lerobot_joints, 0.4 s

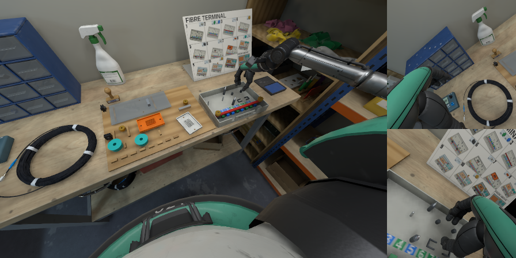R joints 51 79 -52 100 71 -52 19, 520 -402 986, 0 0 -100, 100 8 0, 31, tips 15 24 124, 23 70 125, 6 70 125, -10 40 66, -22 39 59. L joints 93 86 -41 117 89 -105 37, 361 378 1301, 0 -1 -100, -99 -16 0, 96, tips 15 12 123, 21 -106 124, 4 -106 125, -13 -107 122, -28 -104 102. Torso joints 319. Base. Head -18 52. Camera 95 -23 1364, 54 -19 -82, -30 -95 2
{"right_j1.pos": 51.0, "right_j2.pos": 78.6, "right_j3.pos": -52.4, "right_j4.pos": 99.9, "right_j5.pos": 70.9, "right_j6.pos": -51.9, "right_j7.pos": 18.5, "right_grip.pos": 32, "right_thumb_x.pos": 15.0, "right_thumb_y.pos": 24.2, "right_thumb_z.pos": 124.2, "right_index_x.pos": 23.5, "right_index_y.pos": 69.9, "right_index_z.pos": 125.3, "right_middle_x.pos": 6.2, "right_middle_y.pos": 70.2, "right_middle_z.pos": 125.1, "right_ring_x.pos": -9.7, "right_ring_y.pos": 39.9, "right_ring_z.pos": 65.6, "right_little_x.pos": -21.6, "right_little_y.pos": 39.0, "right_little_z.pos": 59.3, "left_j1.pos": 93.5, "left_j2.pos": 86.1, "left_j3.pos": -40.9, "left_j4.pos": 116.7, "left_j5.pos": 88.9, "left_j6.pos": -105.1, "left_j7.pos": 36.6, "left_grip.pos": 100, "left_thumb_x.pos": 15.1, "left_thumb_y.pos": 12.0, "left_thumb_z.pos": 123.1, "left_index_x.pos": 21.1, "left_index_y.pos": -105.7, "left_index_z.pos": 124.2, "left_middle_x.pos": 4.0, "left_middle_y.pos": -106.2, "left_middle_z.pos": 125.3, "left_ring_x.pos": -12.5, "left_ring_y.pos": -106.9, "left_ring_z.pos": 121.5, "left_little_x.pos": -28.1, "left_little_y.pos": -104.4, "left_little_z.pos": 102.2, "t1.pos": 319.0, "forward.pos": 0.0, "left.pos": 0.0, "turn_left.pos": 0.0, "pan.pos": -17.6, "tilt.pos": 51.9}

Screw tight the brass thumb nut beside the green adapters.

{"right_j1.pos": 50.1, "right_j2.pos": 78.5, "right_j3.pos": -52.8, "right_j4.pos": 108.0, "right_j5.pos": 54.7, "right_j6.pos": -60.2, "right_j7.pos": 47.4, "right_grip.pos": 32, "right_thumb_x.pos": 14.6, "right_thumb_y.pos": 23.7, "right_thumb_z.pos": 124.6, "right_index_x.pos": 23.5, "right_index_y.pos": 69.9, "right_index_z.pos": 125.2, "right_middle_x.pos": 6.1, "right_middle_y.pos": 69.6, "right_middle_z.pos": 125.1, "right_ring_x.pos": -9.7, "right_ring_y.pos": 39.8, "right_ring_z.pos": 65.6, "right_little_x.pos": -21.5, "right_little_y.pos": 39.0, "right_little_z.pos": 59.4, "left_j1.pos": 93.5, "left_j2.pos": 86.1, "left_j3.pos": -40.9, "left_j4.pos": 116.7, "left_j5.pos": 88.9, "left_j6.pos": -105.2, "left_j7.pos": 36.6, "left_grip.pos": 100, "left_thumb_x.pos": 15.1, "left_thumb_y.pos": 12.0, "left_thumb_z.pos": 123.1, "left_index_x.pos": 21.1, "left_index_y.pos": -105.7, "left_index_z.pos": 124.2, "left_middle_x.pos": 4.0, "left_middle_y.pos": -106.2, "left_middle_z.pos": 125.3, "left_ring_x.pos": -12.5, "left_ring_y.pos": -106.9, "left_ring_z.pos": 121.5, "left_little_x.pos": -28.1, "left_little_y.pos": -104.4, "left_little_z.pos": 102.2, "t1.pos": 319.0, "forward.pos": -0.1, "left.pos": 0.1, "turn_left.pos": 0.0, "pan.pos": -17.6, "tilt.pos": 51.9}
